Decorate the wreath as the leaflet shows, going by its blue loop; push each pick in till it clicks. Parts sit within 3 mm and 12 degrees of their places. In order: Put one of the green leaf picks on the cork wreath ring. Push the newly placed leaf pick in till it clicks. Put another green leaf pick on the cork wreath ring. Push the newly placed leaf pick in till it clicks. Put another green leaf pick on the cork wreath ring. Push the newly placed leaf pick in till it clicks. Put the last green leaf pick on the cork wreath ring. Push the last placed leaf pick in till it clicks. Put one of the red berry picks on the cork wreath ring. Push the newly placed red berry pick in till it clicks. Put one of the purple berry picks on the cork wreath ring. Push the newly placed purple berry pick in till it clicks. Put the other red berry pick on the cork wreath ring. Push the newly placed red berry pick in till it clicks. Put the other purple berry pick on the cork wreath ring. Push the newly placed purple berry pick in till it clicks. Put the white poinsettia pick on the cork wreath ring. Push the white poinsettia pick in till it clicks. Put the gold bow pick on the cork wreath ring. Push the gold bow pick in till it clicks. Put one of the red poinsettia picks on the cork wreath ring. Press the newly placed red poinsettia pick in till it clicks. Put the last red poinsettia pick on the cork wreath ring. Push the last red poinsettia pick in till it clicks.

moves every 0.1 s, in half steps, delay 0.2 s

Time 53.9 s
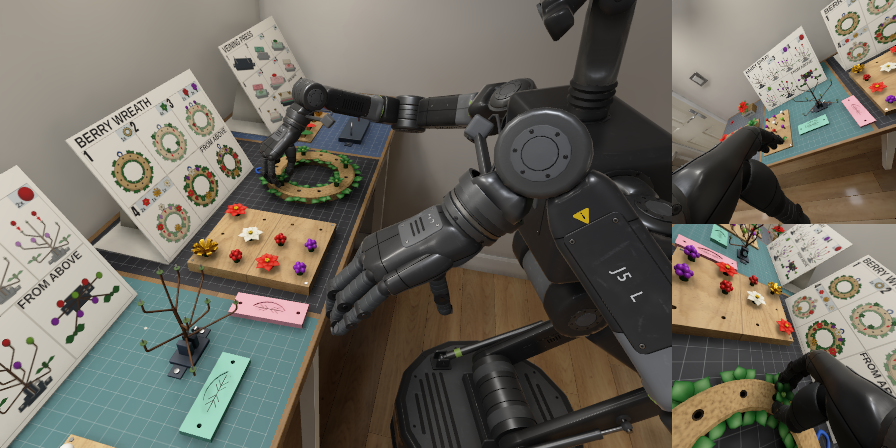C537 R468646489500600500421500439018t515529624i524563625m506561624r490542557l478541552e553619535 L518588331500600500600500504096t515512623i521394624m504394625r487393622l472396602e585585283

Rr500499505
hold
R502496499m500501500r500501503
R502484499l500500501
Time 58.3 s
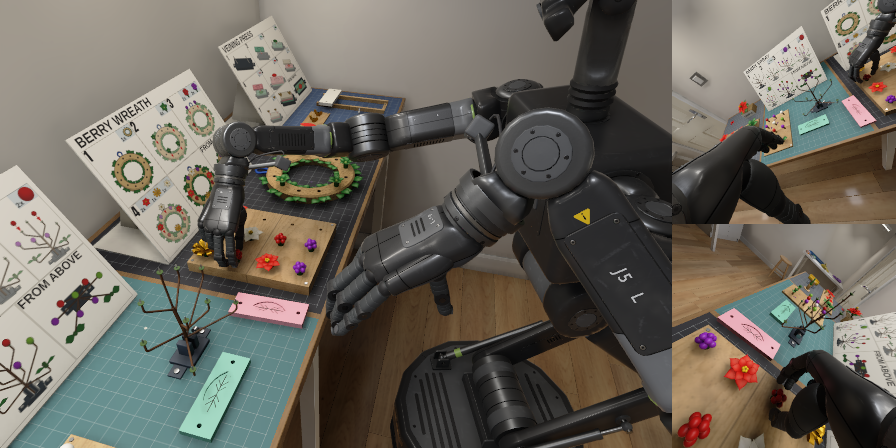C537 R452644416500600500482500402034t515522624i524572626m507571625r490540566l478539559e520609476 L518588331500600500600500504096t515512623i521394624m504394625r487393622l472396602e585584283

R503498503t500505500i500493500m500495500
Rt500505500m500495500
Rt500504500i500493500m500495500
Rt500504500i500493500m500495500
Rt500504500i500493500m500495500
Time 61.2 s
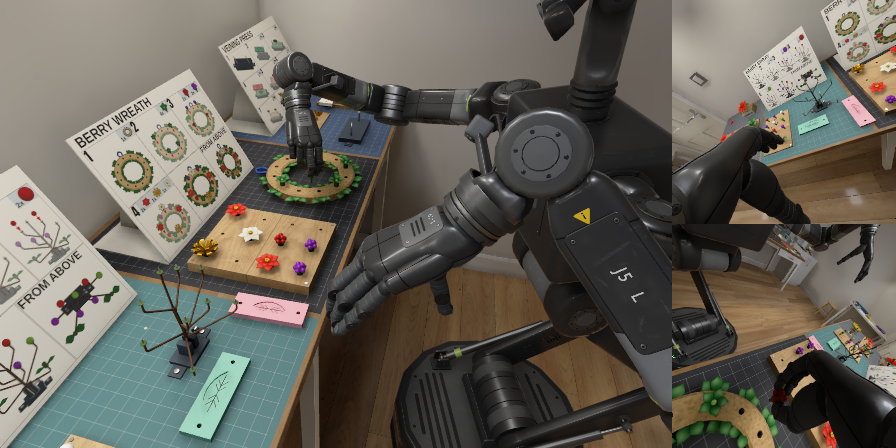C537 R490630479500600500531500405015t515530624i524560626m506561625r490542556l478542551e545610531 L518588331500600500600500504096t515512623i521394624m504394625r487393622l472396602e585584283

hold
hold
R503498501
hold
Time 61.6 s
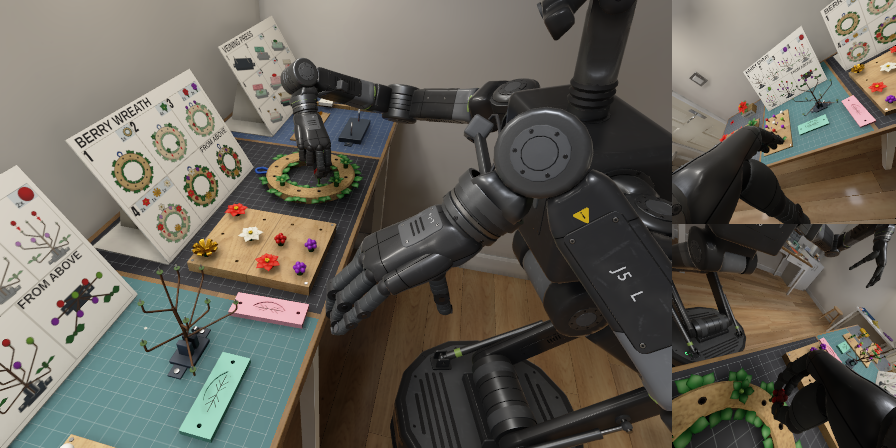C537 R492634483500600500534500406015t515530624i524560626m506561625r490542556l478542551e546611532 L518588331500600500600500504096t515512623i521394624m504394625r487393622l472396602e585584283

R503498501
R502506499
R502522499
R500528500
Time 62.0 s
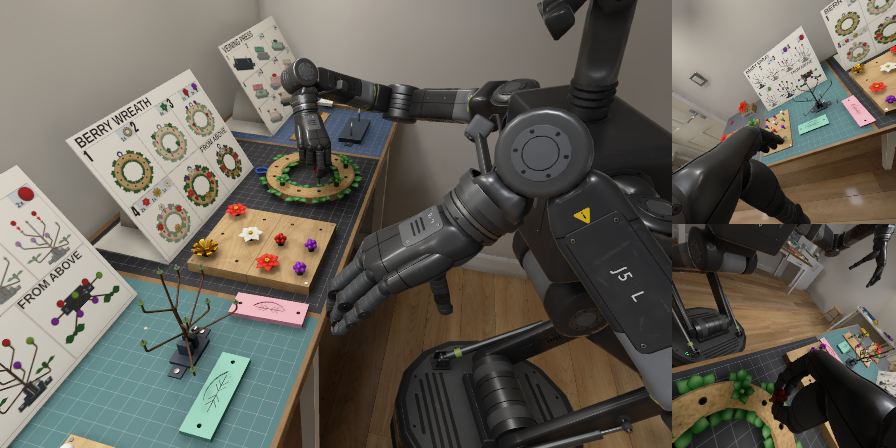C537 R492635483500600500534500406015t515530624i524560626m506561625r490542556l478542551e547612533 L518588331500600500600500504096t515512623i521394624m504394625r487393622l472396602e585584283

R500522500
R502520499
R503524501
R503520501
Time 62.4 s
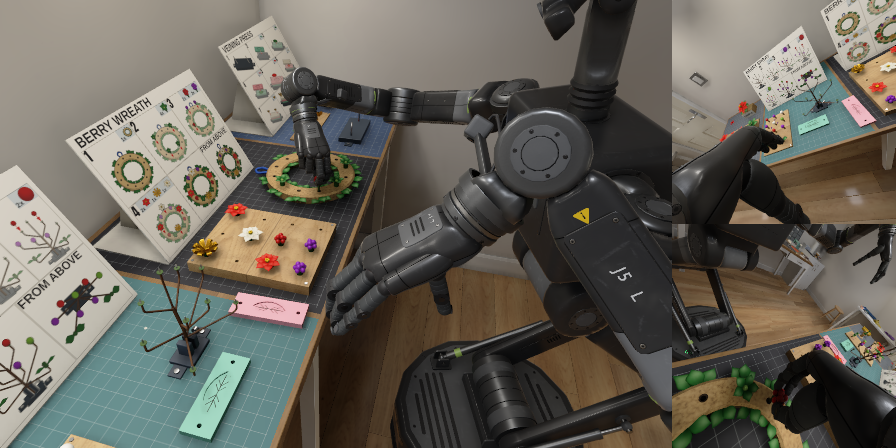C537 R492641482500600500534500406015t515530624i524560625m506561625r490542556l478542551e548614532 L518588331500600500600500504096t515512623i521394624m504394625r487393622l472396602e585584283

hold
hold
hold
Rt501506499i499496499m500498500
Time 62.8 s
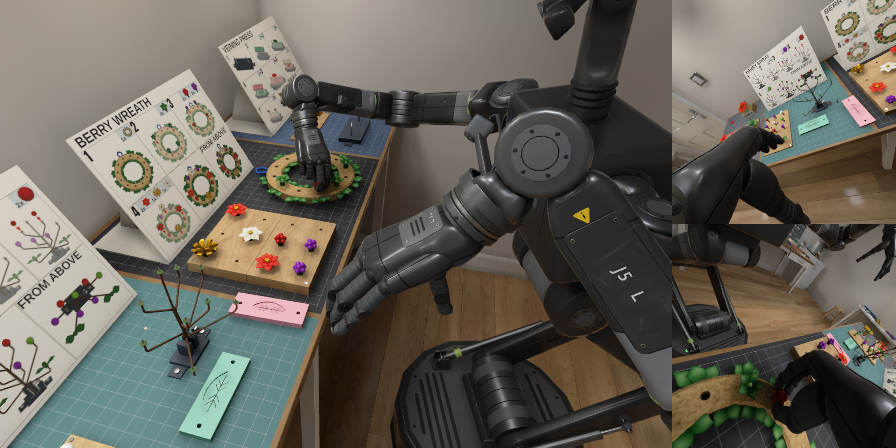C537 R492643482500600500534500406015t515530624i524560625m506561625r490542556l478542551e548615533 L518588331500600500600500504096t515512623i521394624m504394625r487393622l472396602e585584283

Rt501500500i500499500m500499500
Rt500499500i500501500m500501500
Rt500499500i500502500m500502500
Rt500498500i500503500m500503500
Rt500497500i500503500m500503500
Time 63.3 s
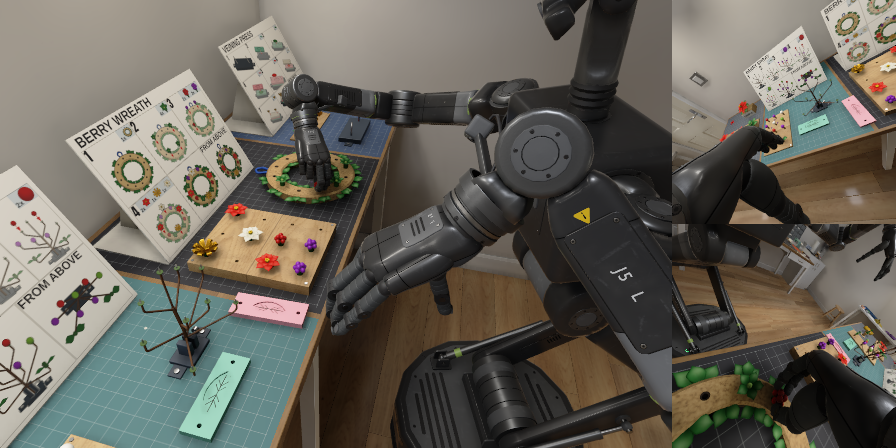C537 R492643482500600500534500406018t515528624i525561626m506562625r490542556l478542551e548615533 L518588331500600500600500504096t515512623i521394624m504394625r487393622l472396602e585584283

Rt500492500i500510500m500508500r500500503l500499503
Rt500495500i499509500r500499503
Rr500498507l501498506
Rm501502500l500499504
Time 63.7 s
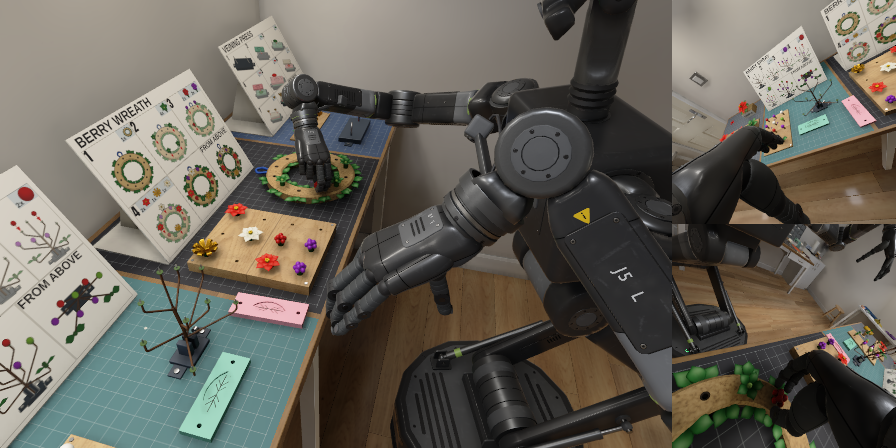C537 R492643482500600500534500406032t515522625i524570626m506569625r490542558l478541553e548615533 L518588331500600500600500504096t515512623i521394624m504394625r487393622l472396602e585584283

Rl500500503
Rr500500502l500500502
R500492500i500499500r500500502
R500480500r500500502
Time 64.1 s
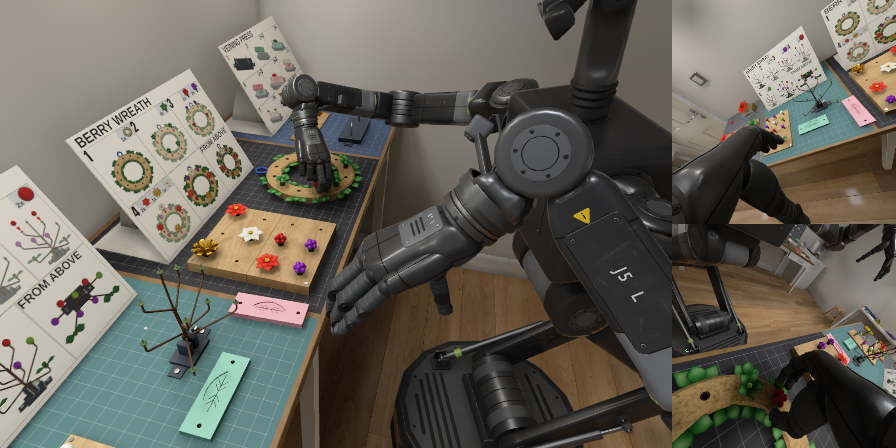C537 R492643482500600500534500406034t515522624i524572626m507571625r490540563l478540557e548615533 L518588331500600500600500504096t515512623i521394624m504394625r487393622l472396602e585584283

R503472497r500500502l501500501
R506472493
R509480485
R511490476l500499501
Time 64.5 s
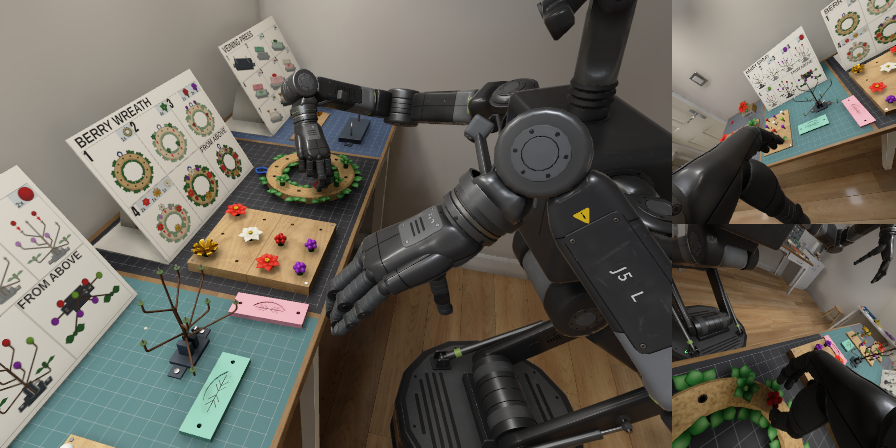C537 R493639482500600500534500406034t515522624i524571626m507571625r490540566l479540559e547614532 L518588331500600500600500504096t515512623i521394624m504394625r487393622l472396602e585584283

R511498476
R508502483
R505508491
R503516497
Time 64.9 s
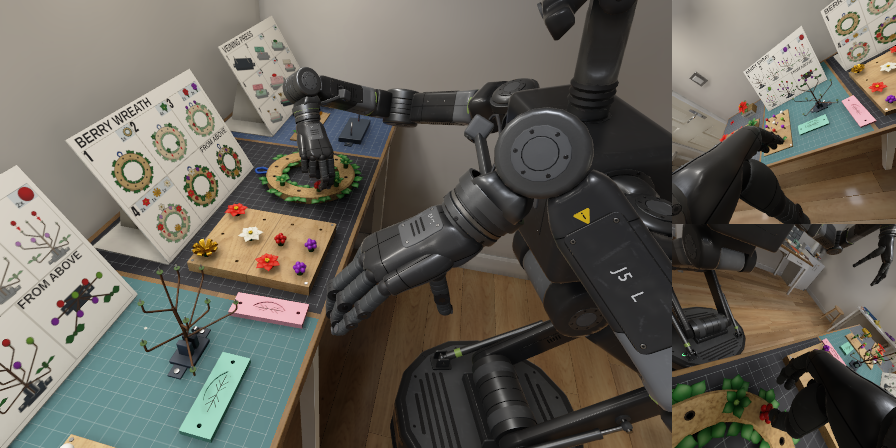C537 R494638477500600500534500406034t515522624i524571626m507571625r490540566l479539559e547614532 L518588331500600500600500504096t515512623i521394624m504394625r487393622l472396602e585584283

R503524501
R503536501
R501540502
R501540502t501500501
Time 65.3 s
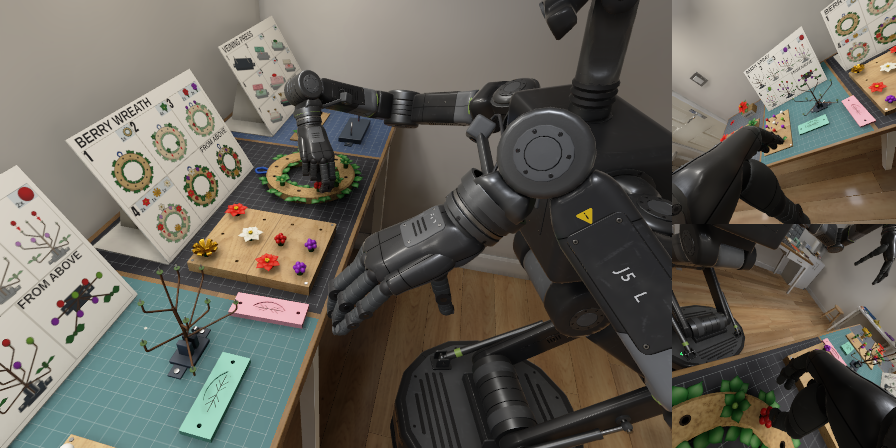C537 R495639476498600500534501406033t514523624i524571626m507571625r490540566l479539559e547615532 L518588331500600500600500504096t515512623i521394624m504394625r487393622l472396602e585584283

R499538503
hold
Rt502500501
R499526503t502500502
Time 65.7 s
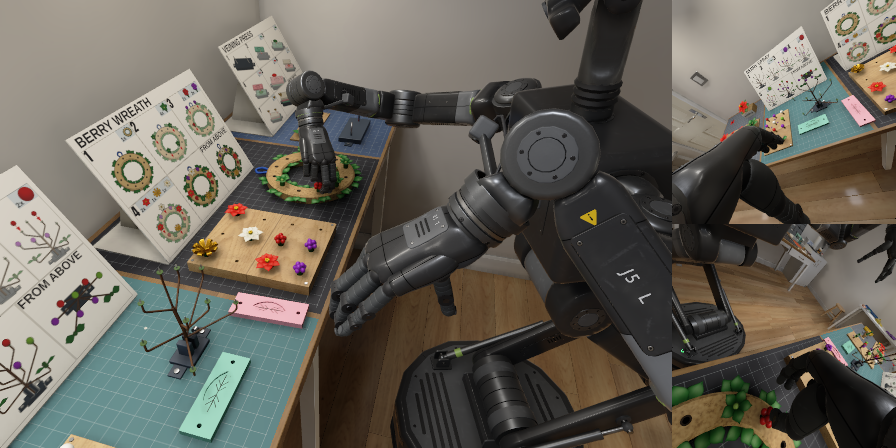C537 R495640477497600502533503406033t514523624i524571626m507571625r490540566l479539559e547615532 L519588331500600500600500504096t515512623i521394624m504394625r487393622l472396602e585584283

R499506503
R497484488495504493500t502499502
R494462461496512495500e483486490
R493454431497522499500t500500499
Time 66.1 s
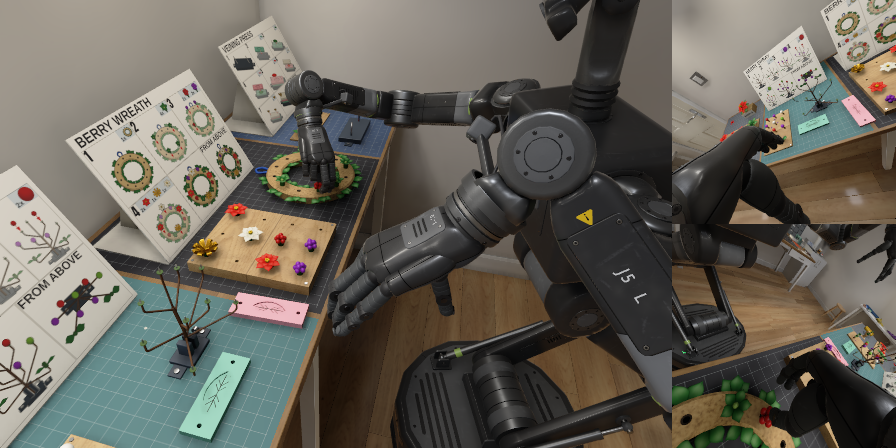C537 R494639476499600501532501405033t516522625i524571626m507571625r490540566l479539559e546615531 L518588331500600500600500504096t515512623i521394624m504394625r487393622l472396602e585585283

R492470410498532501500t499500499
R491488397498536501500
R488496394498536501500
R487496397498534501500
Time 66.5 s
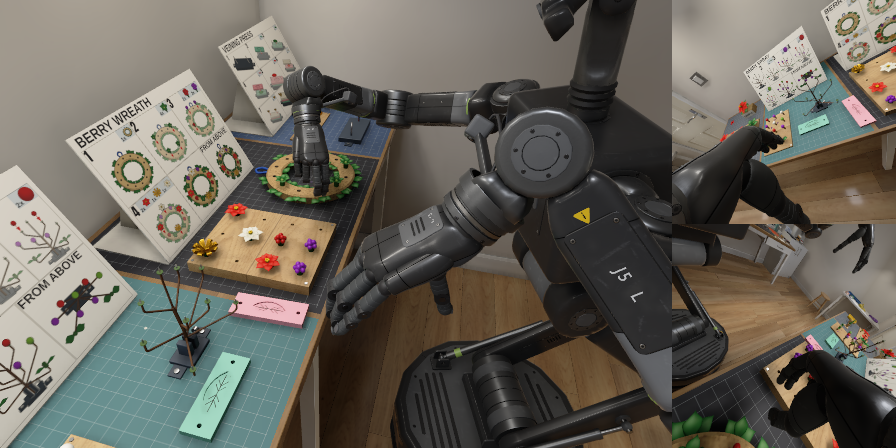C537 R492632457500600501512501401034t515522625i524571626m507571625r490540566l479539559e540614525 L518588331500600500600500504096t515512623i521394624m504394625r487393622l472396602e585584283

R486498395498536501500
R487498397498536501500
R489498396498536501500
R488500399499536503500
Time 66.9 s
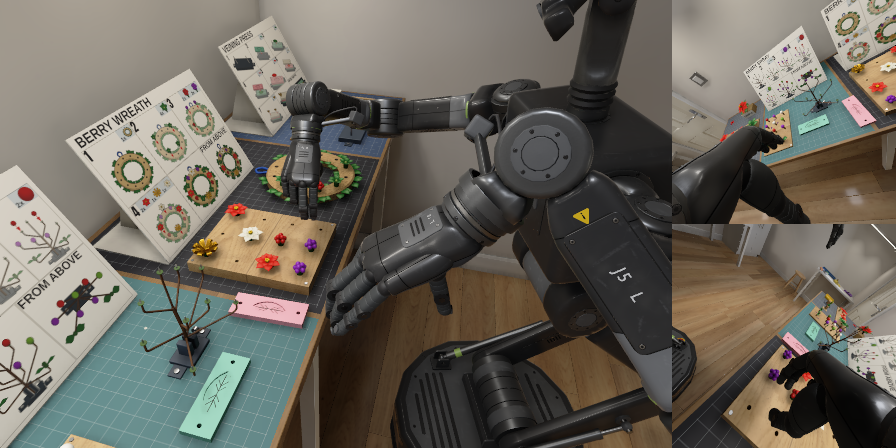C537 R489632434501600500485500401034t515522625i524571626m507571625r490540566l479539559e533615514 L518588331500600500600500504096t515512623i521394624m504394625r487393622l472396602e585584283

R489504403501534502500
R491512417500530500500
R493526431498524501500
R495534457499516503500
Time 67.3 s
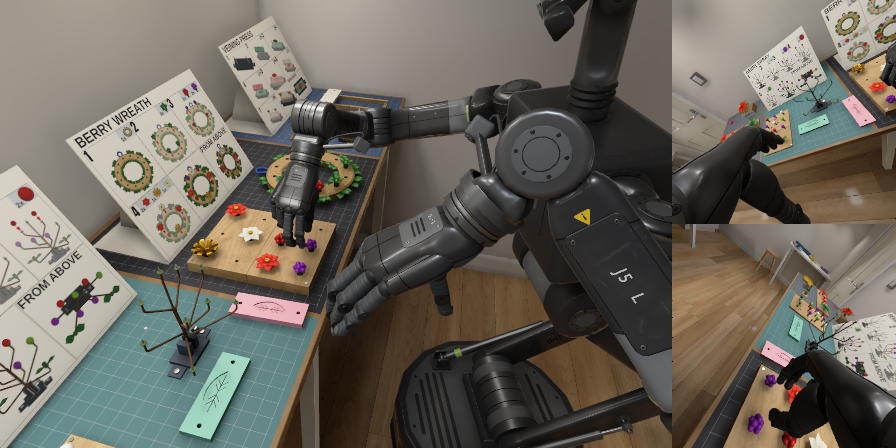C537 R486634413501600500461500408034t515522625i524571626m507571625r490540566l479539559e526616500 L518588331500600500600500504096t515512623i521394624m504394625r487393622l472396602e585584283

R497534484501508502500
R500532500
R502530504498500501500
R503522503
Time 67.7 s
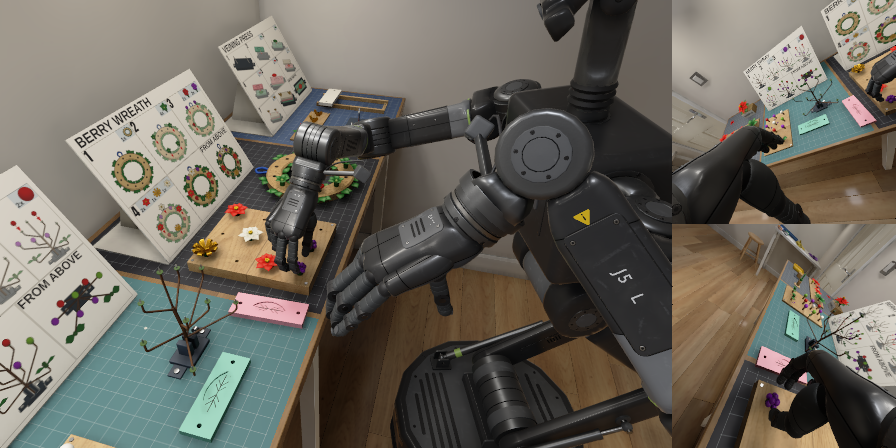C537 R485641407500600501454501411034t515522625i524571626m507571625r490540566l479539559e526619495 L518588331500600500600500504096t515512623i521394624m504394625r487393622l472396602e585584283

hold
R501500502
hold
hold
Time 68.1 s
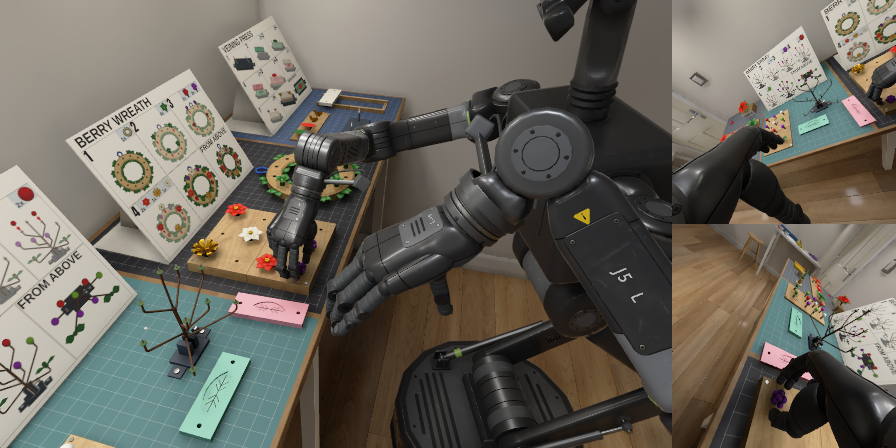C537 R485644407500600500454500411034t515522625i524571626m507571625r490540566l479539559e527621496 L518588331500600500600500504096t515512623i521394624m504394625r487393622l472396602e585584283

hold
hold
R502498504
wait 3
R503498503t500506500i500493500m500495500
hold
Rt500506500i500493500m500495500
Rt500505500i500493500m500495500
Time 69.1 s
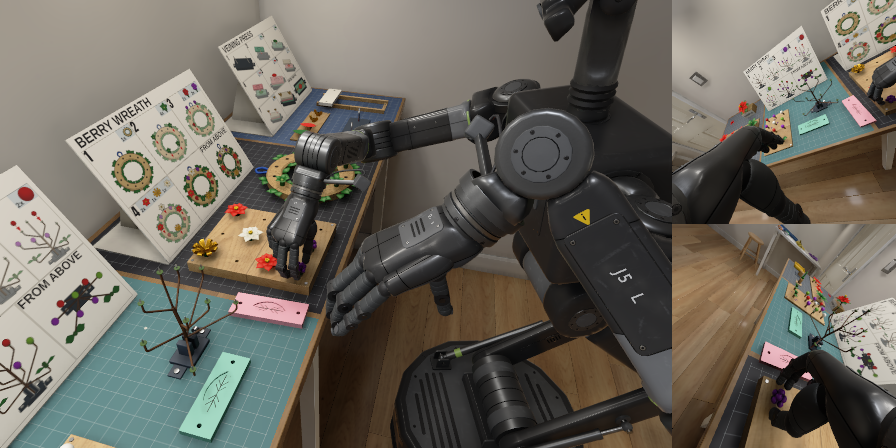C537 R485644408500600500454500411026t515526625i524566626m507567625r490540566l479539559e528621496 L518588331500600500600500504096t515512623i521394624m504394625r487393622l472396602e585584283

Rt500505500i500493500m500495500
Rt500502500i500493499m500495500
Rt500503499i500497499m500499500
Rt501508497i499496498m500498498r500500498l500500499
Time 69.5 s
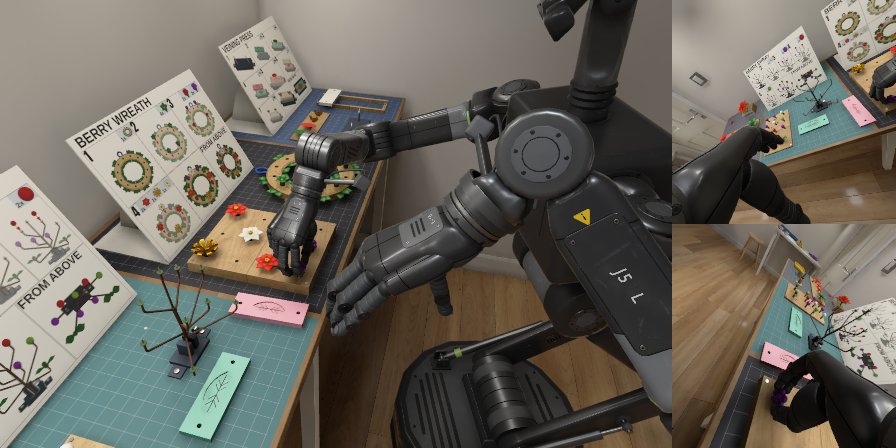C537 R485644408500600500454500411018t515528625i524560626m507563626r490540566l479539559e528621496 L518588331500600500600500504096t515512623i521394624m504394625r487393622l472396602e585584283

Rt501514496i499495498m499497498r500500497l501500497
Rm499496498
R503488503i499493498r500500497l501501497e496488502
R503472503t502511497m500496498r500500497l501500497
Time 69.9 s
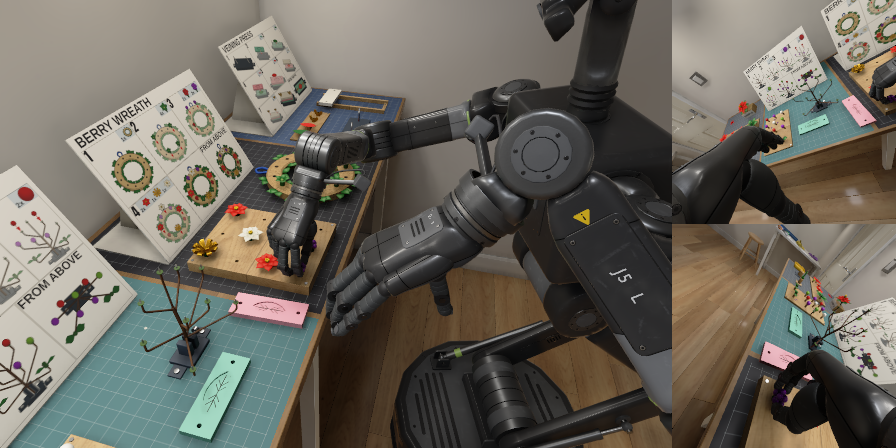C537 R485644408500600500454500411016t514531624i524560626m506563625r490540564l479539557e528621496 L518588331500600500600500504096t515512623i521394624m504394625r487393622l472396602e585584283

R500454504t502507498i498494498m500498499l500500498
R499444509r500500497l500500498
R495440530500504500500l500500498
R487446562500508500500r500501497l500501498
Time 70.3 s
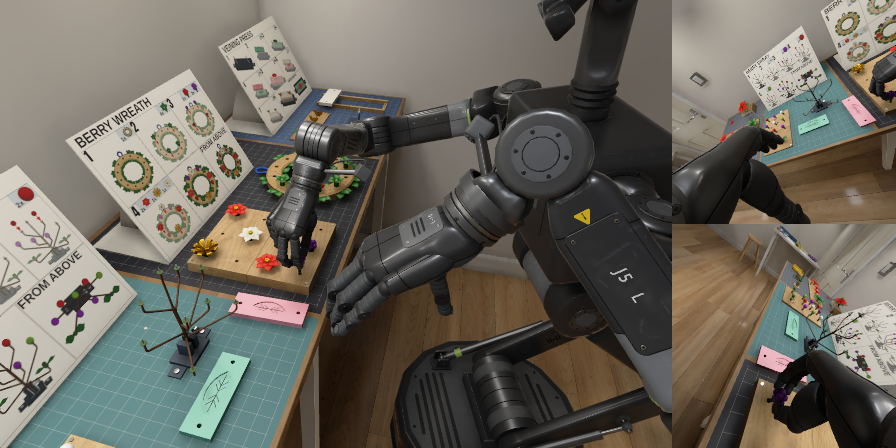C537 R485636409500600500454500411016t515530624i524560626m506562624r490540560l479539554e526616497 L518588331500600500600500504096t515512623i521394624m504394625r487393622l472396602e585584283

R479460589500512500500
R477478601500514500500
R476492603500514500500r499501499l500501499
R475498606500514500500
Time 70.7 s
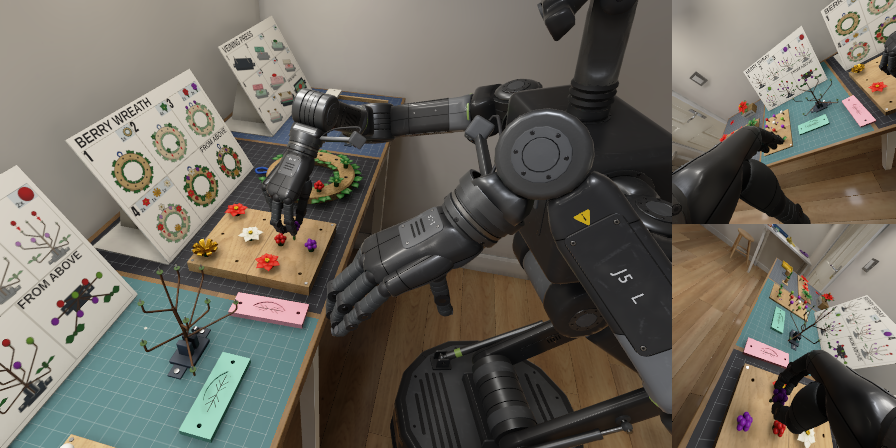C537 R481628425499600500447499415016t515530624i524561626m506562624r491541558l479540552e529612507 L518588331500600500600500504096t515512623i521394624m504394625r487393622l472396602e585584283

R475498606500514500500
R475498606502514499500i499493498r500502499
R474498607502514499500
R475498606500514500500e536488550
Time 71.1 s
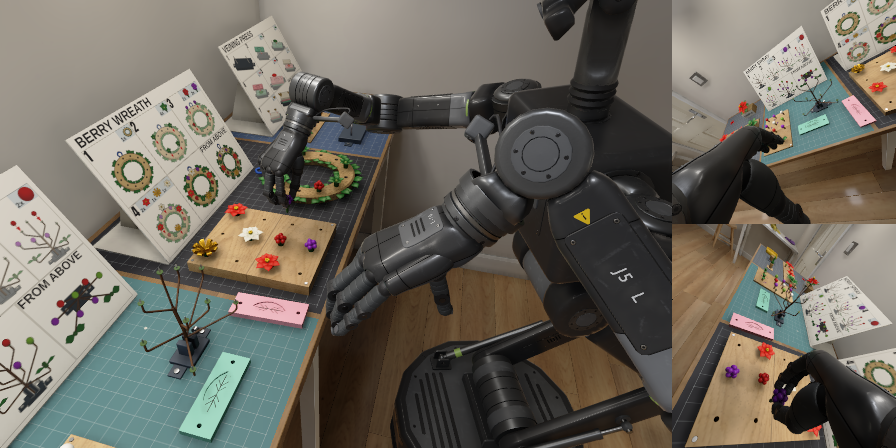C537 R475628448500600500438500421016t515530624i524560626m506562624r490542557l478541552e536612520 L518588331500600500600500504096t515512623i521394624m504394625r487393622l472396602e585584283

R477500605500514500500e535486546
R475500606500514500500
R475500604500514500500
R475498604500514500500
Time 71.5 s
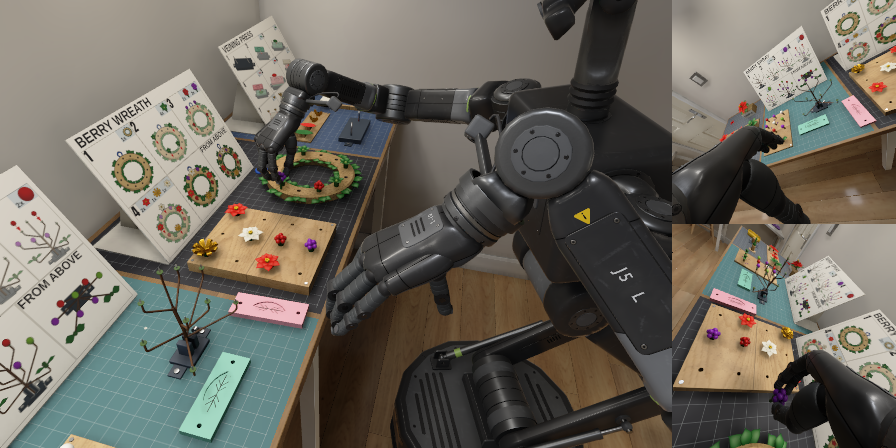C537 R470628471500600500431500428016t515530624i524560626m506562624r490543556l478541552e543610530 L518588331500600500600500504096t515512623i521394624m504394625r487393622l472396602e585584283

R478502603500514500500
R479510598500514500500
R482520579503512501500
R489530550
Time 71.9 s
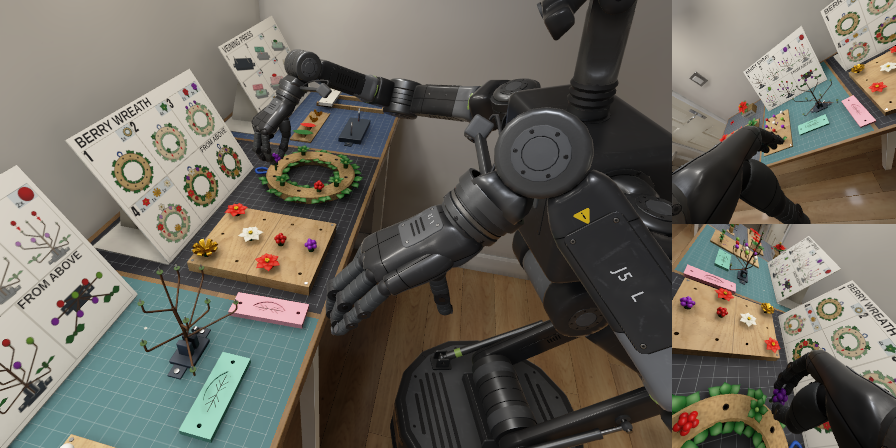C537 R464629493500600499423500436016t515530624i524560626m506562624r490543556l478541552e549608535 L518588331500600500600500504096t515512623i521394624m504394625r487393622l472396602e585584283

R496528526500504500500t503508498m501499500
R499512509500502500500
hold
hold
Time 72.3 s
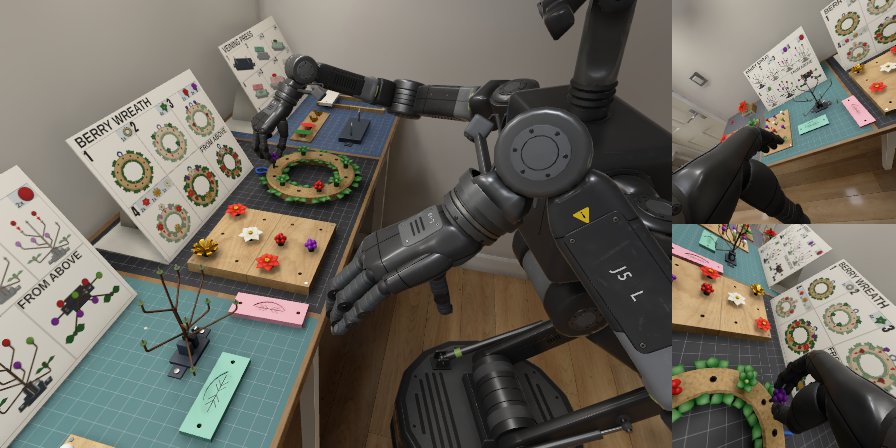C537 R462634501500600500421500439016t515530624i525560626m506562625r490543556l478541552e551610537 L518588331500600500600500504096t515512623i521394624m504394625r487393622l472396602e585584283

hold
hold
R501498497
hold
hold
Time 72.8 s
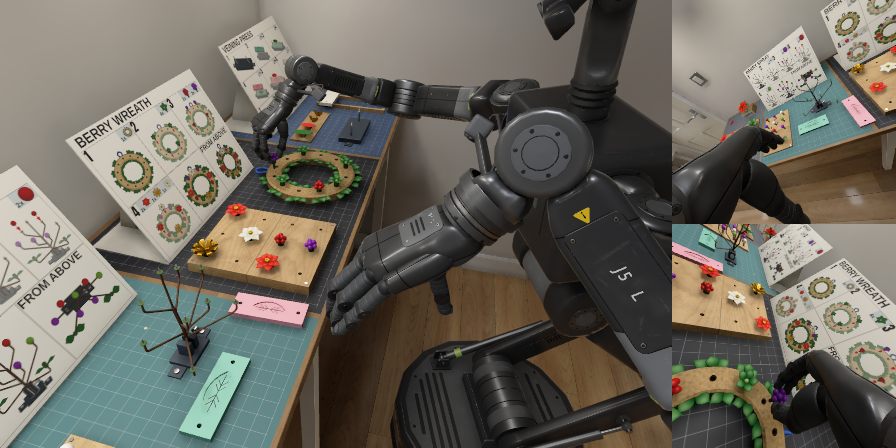C537 R462634500500600500421500439016t516530624i525560626m507562625r490543556l478541552e550610536 L518588331500600500600500504096t515512623i521394624m504394625r487393622l472396602e585584283

R502496499
hold
R502498499
R502506499
R501522497
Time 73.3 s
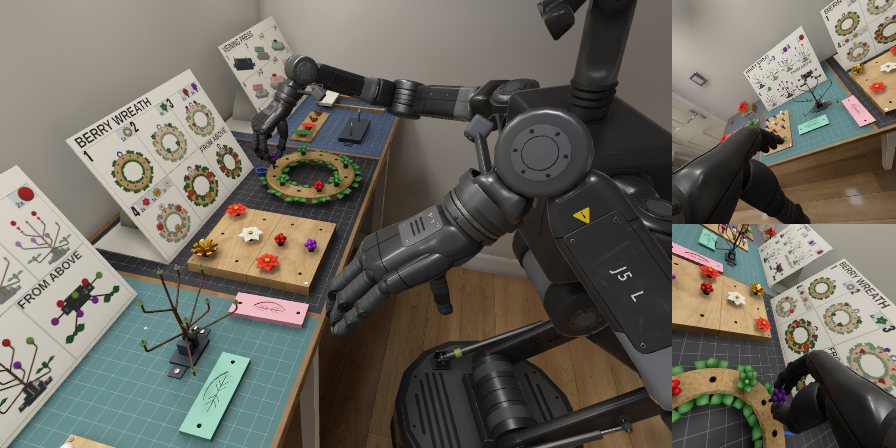C537 R462634500500600500421500438016t516530624i525560626m507562625r490543556l478541552e550610536 L518588331500600500600500504096t515512623i521394624m504394625r487393622l472396602e585584283

R499528498
R500522500
R503520501
R503522501
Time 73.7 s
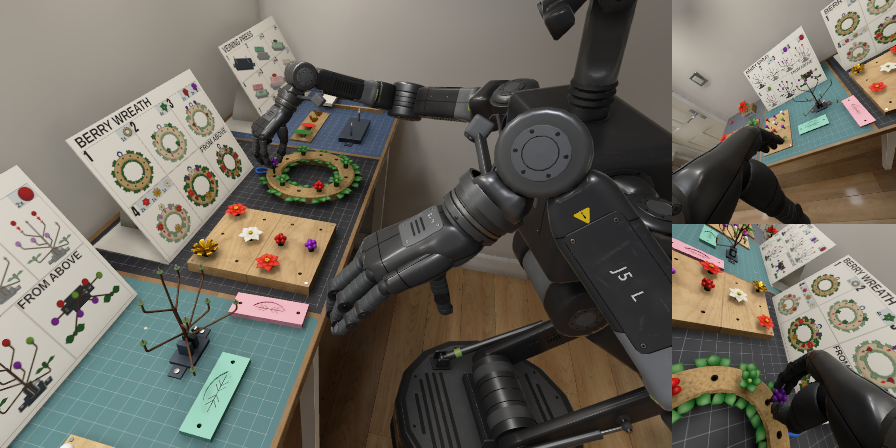C537 R462639500500600500421500438016t516530624i525560626m507562625r490543556l478541552e551612536 L518588331500600500600500504096t515512623i521394624m504394625r487393622l472396602e585584283

R503518501
hold
R500500500
hold
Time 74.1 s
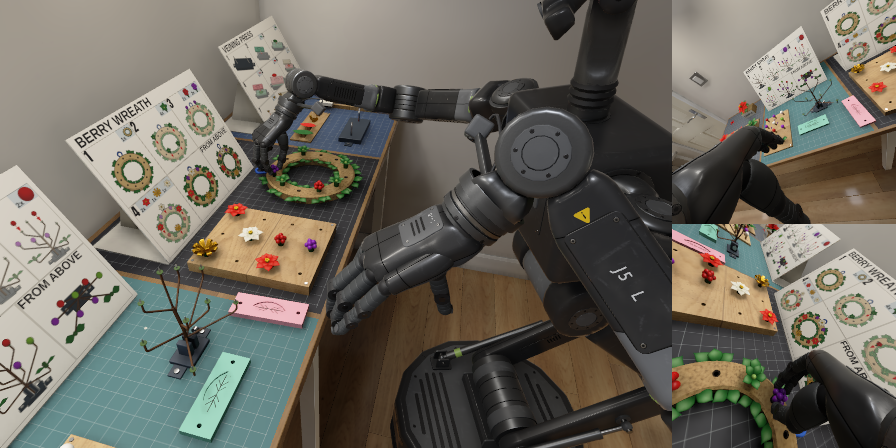C537 R462643500500600500421500438016t516530624i525560626m507562625r490543556l478541552e552613536 L518588331500600500600500504096t515512623i521394624m504394625r487393622l472396602e585584283

hold
Ri498492497l500501499
Rt501504499i499496499
Rt500501500i500501500m500501500l500500501
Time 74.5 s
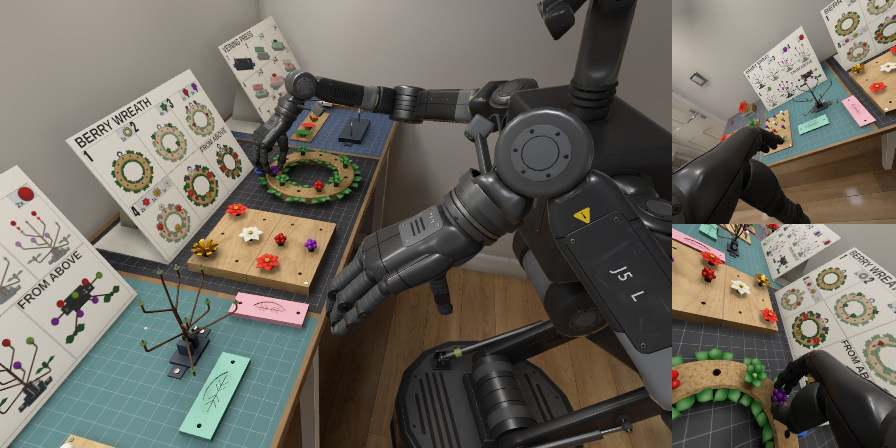C537 R462643500500600500421500439016t516530624i525560626m507562625r490543556l478541552e552613536 L518588331500600500600500504096t515512623i521394624m504394625r487393622l472396602e585584283

Rt500499500l500499501
Rt500499500i500502500m500502500
Rt500498500i500502500m500503500
Rt500497500i500503500m500503500
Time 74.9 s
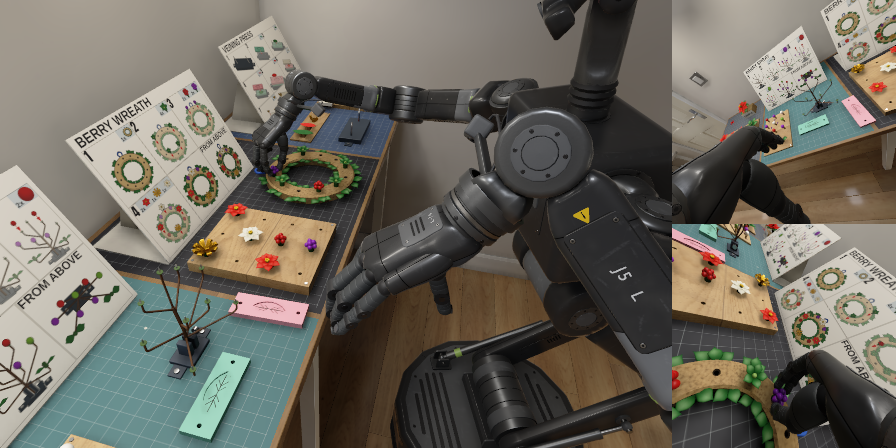C537 R462643500500600500421500439018t516529624i525562626m506563625r490543556l478541552e552613536 L518588331500600500600500504096t515512623i521394624m504394625r487393622l472396602e585584283

Rt500492500i500510499m500508500r500498503l501500502
Rt500494500i499509499m500506500r500499504
R503498501t500497500i499506500r500499503l501498505
Rr500499506l500499503
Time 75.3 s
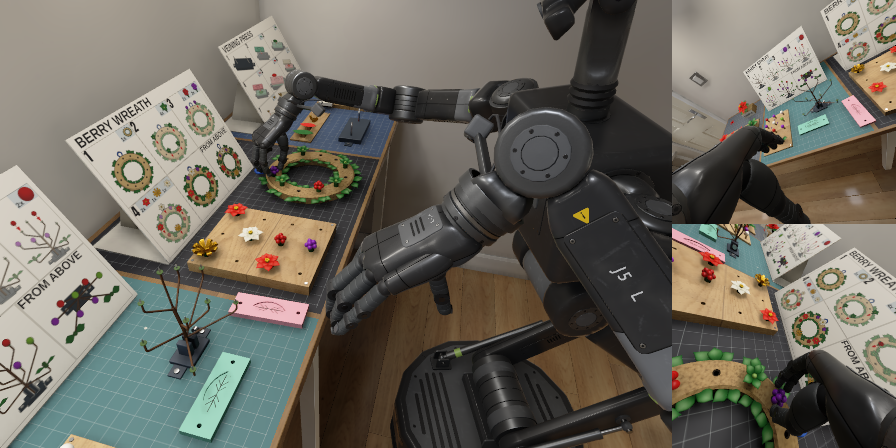C537 R462643500500600500421500438030t515524624i525568625m507569625r490542558l478541553e552613536 L518588331500600500600500504096t515512623i521394624m504394625r487393622l472396602e585584283

R503492501l500500503
R502480499r500499505l500500503
R499472498r500500502l500500502
R495472493r500500501
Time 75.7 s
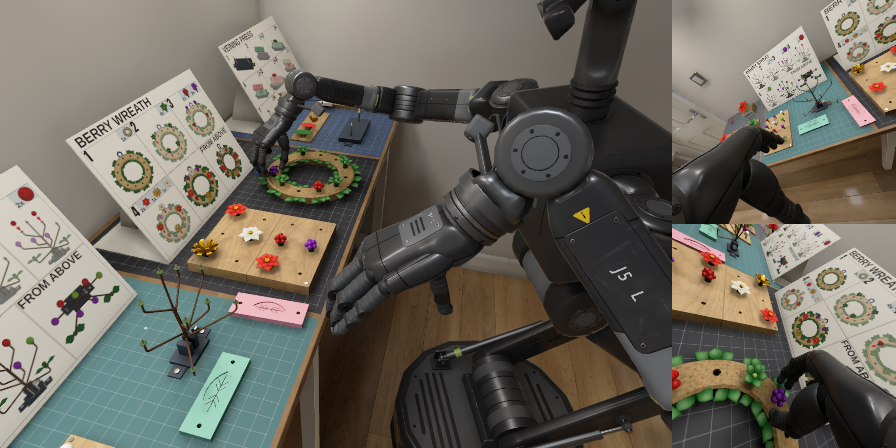C537 R462642500500600500421500438034t515522624i524572626m507571625r490540564l478540557e551613536 L518588331500600500600500504096t515512623i521394624m504394625r487393622l472396602e585584283

R489480489l501500501
R481488482
R481498482
R486500488
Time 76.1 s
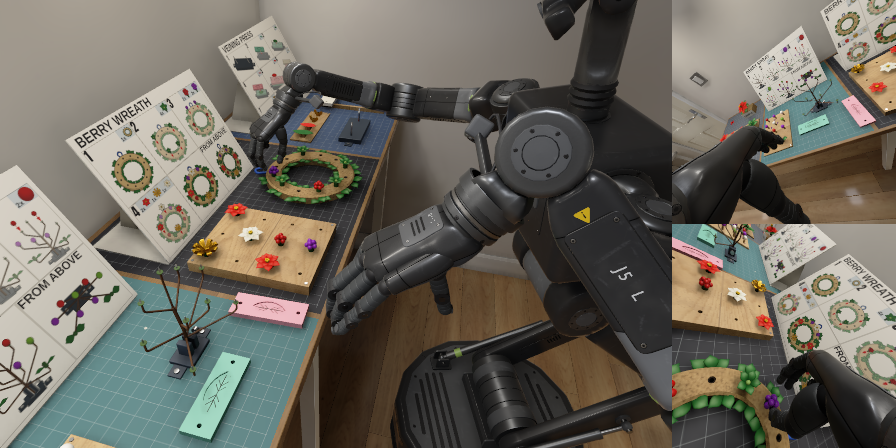C537 R460638498500600500421500439034t515522624i524572626m507571625r490540566l479540559e548611534 L518588331500600500600500504096t515512623i521394624m504394625r487393622l472396602e585584283

R494508496
R500516500e503502503
R503524501
R503536501
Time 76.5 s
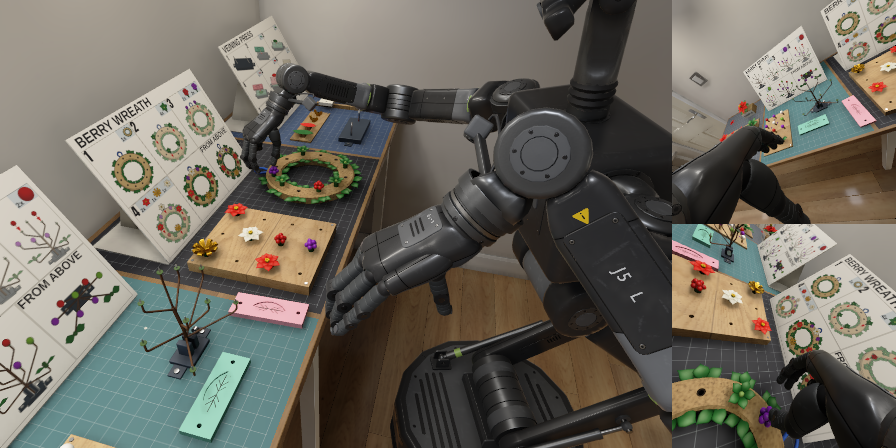C537 R457639496500600500421500439034t515522624i524572626m507571625r490540566l479540559e546611532 L518588331500600500600500504096t515512623i521394624m504394625r487393622l472396602e585584283

R503542501
R501542502t500500501
hold
hold
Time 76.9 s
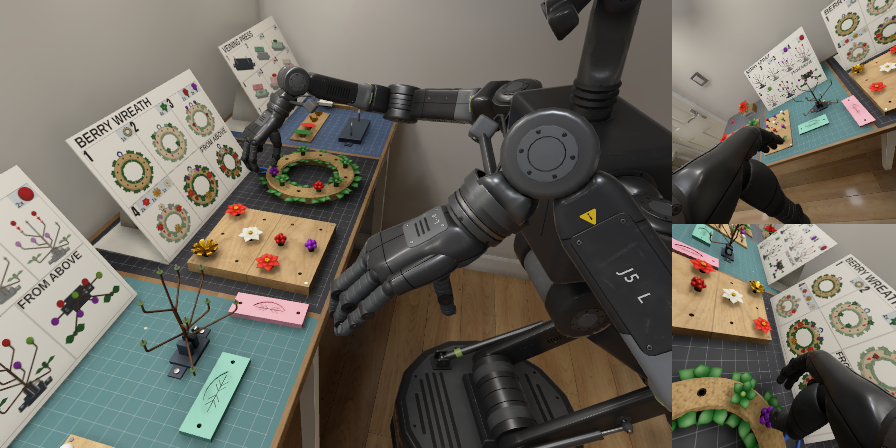C537 R457639495499600501421500439034t514522623i524572626m507571625r490540566l479540559e546611532 L519588331500600500600500504096t515512623i521394624m504394625r487393622l472396602e585584283

hold
hold
hold
Rt501497502
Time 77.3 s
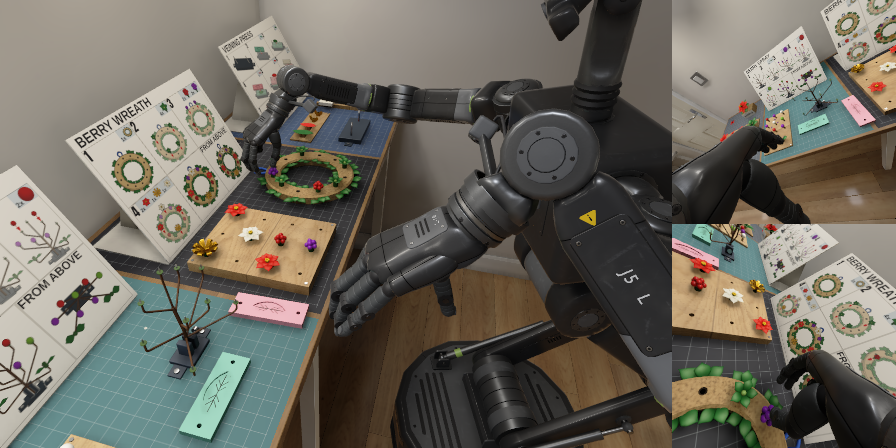C537 R457639495500600501421500439032t515524623i524572626m507571625r490540566l479540559e546611532 L519588331500600500600500504096t515512623i521394624m504394625r487393622l472396602e585584283

Rt501496502
Rt501495502
Rt501494502
hold
R502540506t500493502
R502524506
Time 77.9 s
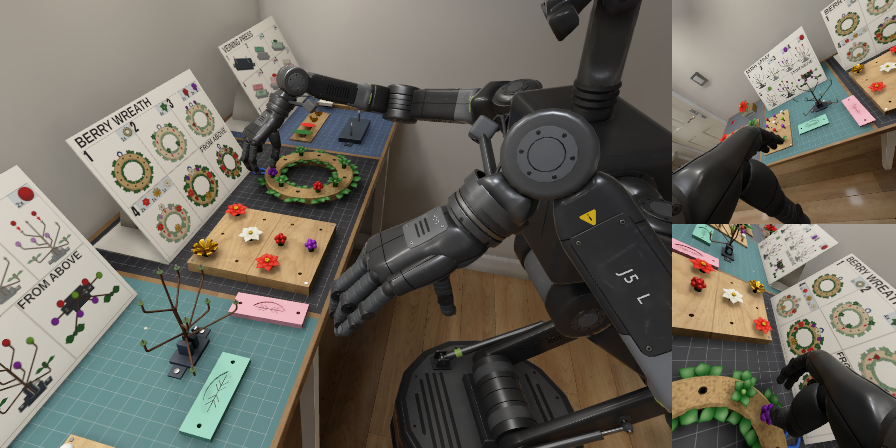C537 R457639495500600501421500439031t515525624i524572626m507571625r490540566l479540559e546611532 L518588331500600500600500504096t515512623i521394624m504394625r487393622l472396602e585584283

R502504504t500492502
R506480484498496501500t500491502
R514458457499492503500t500491502
R521454426499488503500t500501499
R526476408498486501500t500504499
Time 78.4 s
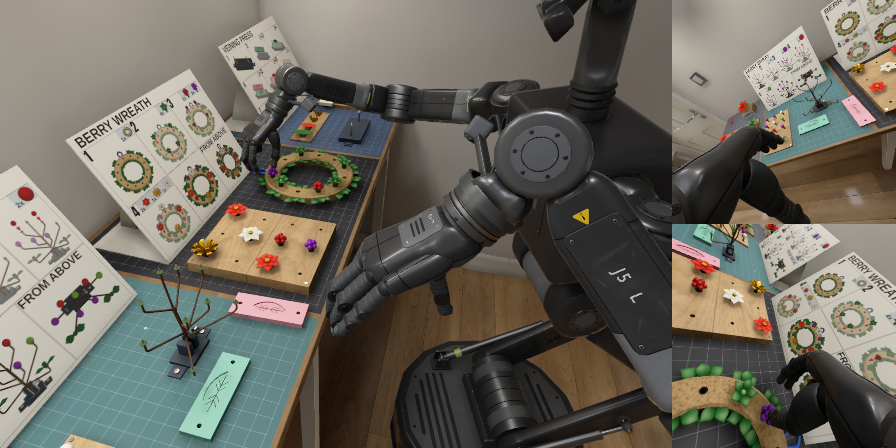C537 R458637493501600500422501437038t515518626i524572626m507571625r490540566l479540559e545610532 L517588331500600500600500504096t515512623i521394624m504394625r487393622l472396602e585585283

R527492400498484501500t500505498
R527498400500484500500
R526500398500482500500e475504467
R525498400500482500500e474502465
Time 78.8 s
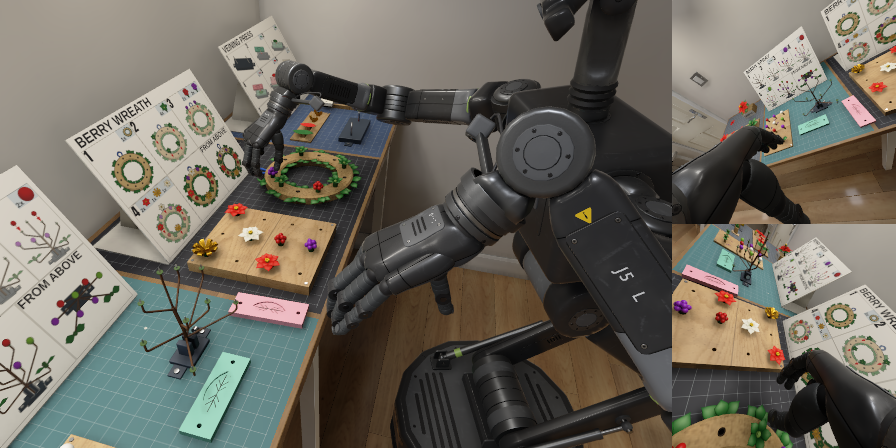C537 R463632473500600500430500429035t515522625i524572626m507571625r490540566l479540559e540612526 L518588331500600500600500504096t515512623i521394624m504394625r487393622l472396602e585584283

R528498401498484501500
R527500400500484500500
R524502403500484500500
R523506410498484501500
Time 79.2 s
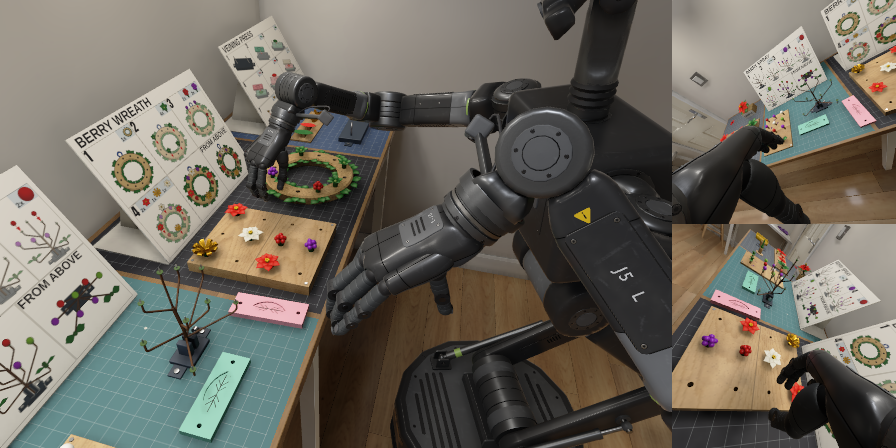C537 R468632451500600500439500421034t515522624i524572626m507571625r490540566l479540559e534613517 L518588331500600500600500504096t515512623i521394624m504394625r487393622l472396602e585584283

R521518426497488499500
R516530445500490500500
R509534470
R504532490
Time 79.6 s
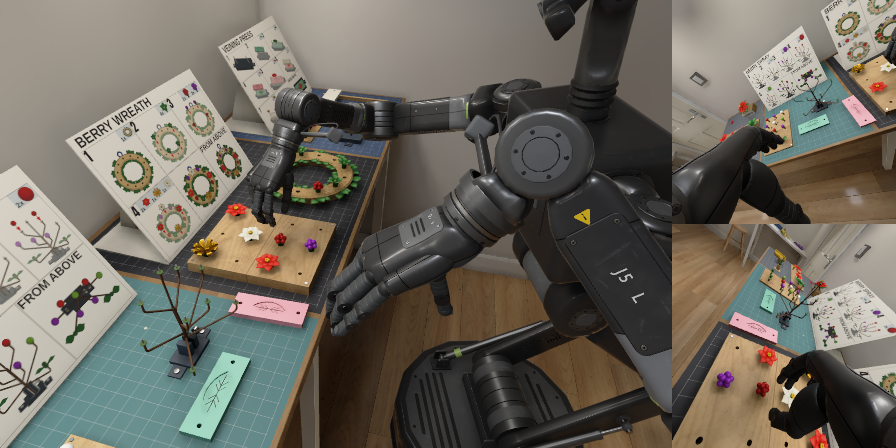C537 R473635432500600500448500415034t515522624i524572626m507571625r490540566l479540559e530616508 L518588331500600500600500504096t515512623i521394624m504394625r487393622l472396602e585584283

R503530501
R502528504
R503518501
R503508501
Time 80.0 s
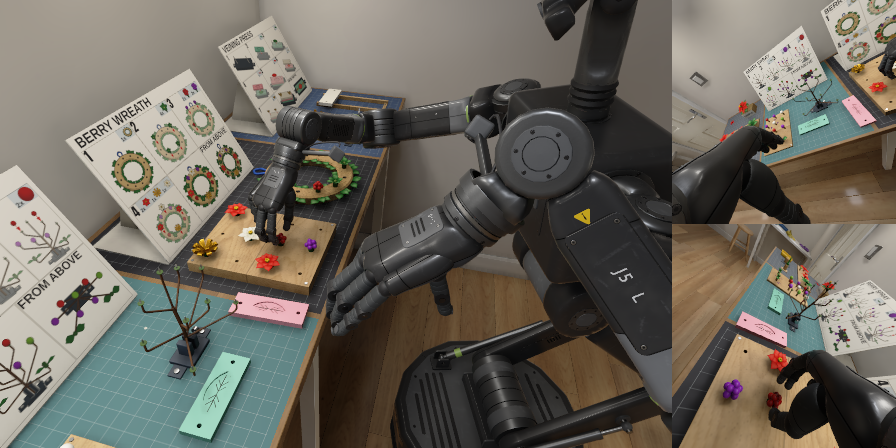C537 R473642430500600500449500414034t515522624i524572626m507571625r490540566l479540559e531619508 L518588331500600500600500504096t515512623i521394624m504394625r487393622l472396602e585584283

hold
hold
hold
hold
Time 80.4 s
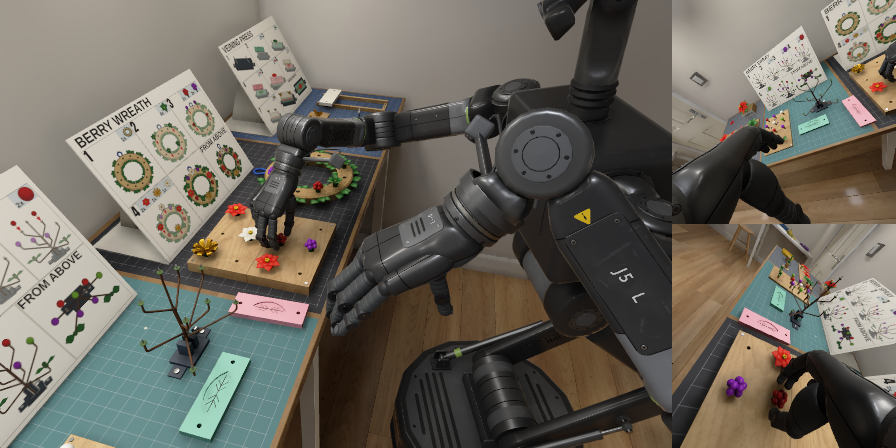C537 R473644430500600500449500414034t515522624i524572626m507571625r490540566l479540559e532620508 L518588331500600500600500504096t515512623i521394624m504394625r487393622l472396602e585584283

R502498504
R500498504
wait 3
Rt500504500i500494499m500497500
R503496503m500496500
Ri500494500
